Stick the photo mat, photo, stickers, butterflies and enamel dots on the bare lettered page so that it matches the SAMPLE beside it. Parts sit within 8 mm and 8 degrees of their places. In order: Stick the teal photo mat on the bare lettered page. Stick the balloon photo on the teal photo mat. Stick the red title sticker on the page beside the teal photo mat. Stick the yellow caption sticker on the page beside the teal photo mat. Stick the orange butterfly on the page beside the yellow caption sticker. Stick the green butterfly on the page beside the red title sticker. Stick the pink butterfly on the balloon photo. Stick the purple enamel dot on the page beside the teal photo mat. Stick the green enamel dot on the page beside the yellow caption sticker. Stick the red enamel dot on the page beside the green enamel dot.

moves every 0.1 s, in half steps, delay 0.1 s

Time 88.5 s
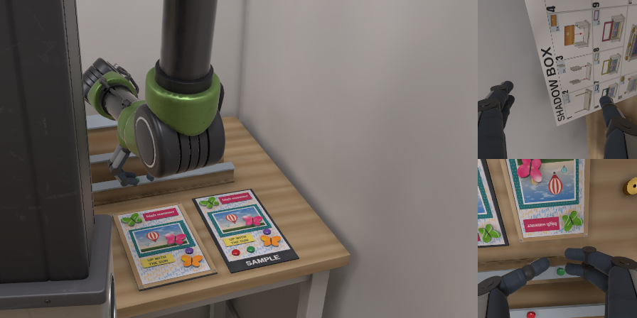C531 R457669507500600500407500462020t500481630i512518630m488517630e483597427 L321613513469571563500566425126t500575645i512426647m488426647e372596418

R489516526
hold
hold
hold
hold
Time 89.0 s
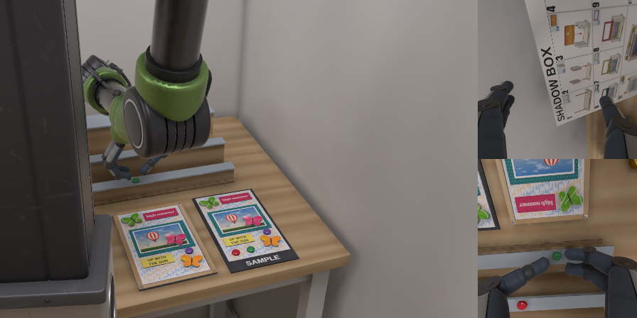C531 R453671514500600500408500462020t500481630i512518630m488517630e479595434 L321613513469571563500567425126t500575645i512426647m488426647e372596418

hold
R498510504500502500500
R496520510
R496526514500504500500
R496526514
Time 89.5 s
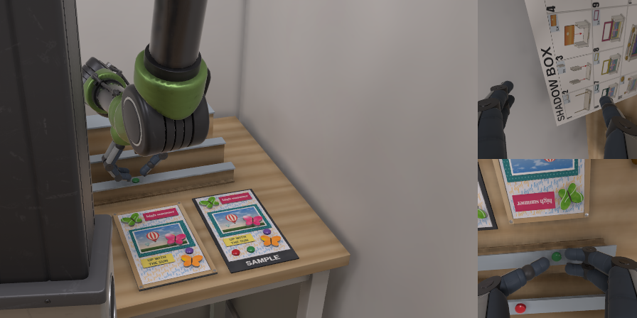C531 R453673515500600500407500463020t500481630i512518630m488517630e478595435 L321613513469571563500567425126t500575645i512426647m488426647e372596418

R498520510
hold
R500506502
hold
hold
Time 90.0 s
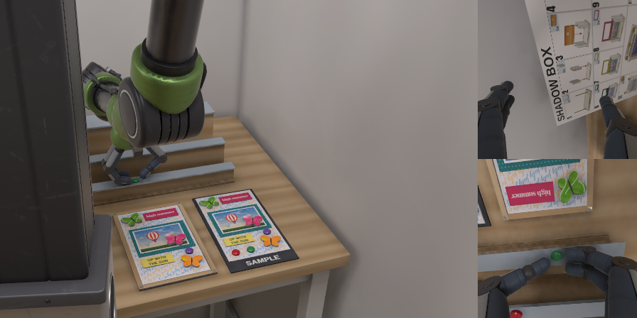C531 R452676517500600500407500464019t500482629i512518630m488517630e476594439 L321613513469571563500567425126t500575645i512426647m488426647e372596418

Rt500500501
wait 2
R500504496t500504501i500495500m500495500
R500506496
Rt500504501
Rt500504501i500495500m500495500
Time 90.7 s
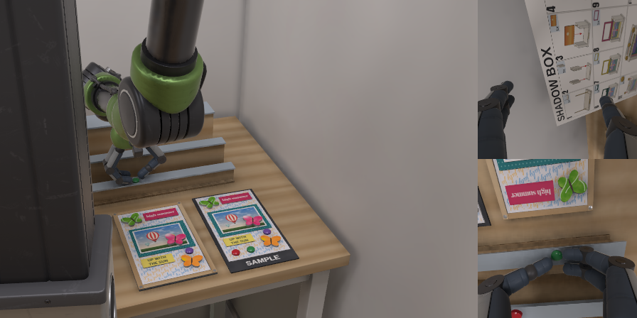C531 R452676517500600500407500464011t500486628i512514630m488513630e476594439 L321613513469571563500567425126t500575645i512426647m488426647e372596418

R500506494t500504501i500495500m500495500
Ri500498500m500495500
Rt500499501i500501500m500495500
Rm500495500
Rt500501500i500498499m500500499
